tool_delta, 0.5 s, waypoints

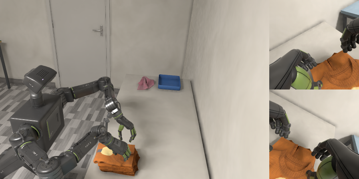R -40 911 946, 2 97 24, 99 1 -11, 40, tips 14 19 124, 21 75 125, 4 74 125, -12 75 121, -28 77 109. L -16 908 1067, -4 97 -24, -99 0 17, 41, tips 15 -19 125, 21 -75 126, 4 -75 125, -13 -75 121, -28 -78 109. Base. Camera 1827, 2 47 88, 100 -4 0

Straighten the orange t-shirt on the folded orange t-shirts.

R499501500500500500502t500500500m500501500r500500500l500500500 L503508505501500493501t500500500i500500500r500500500l500500500
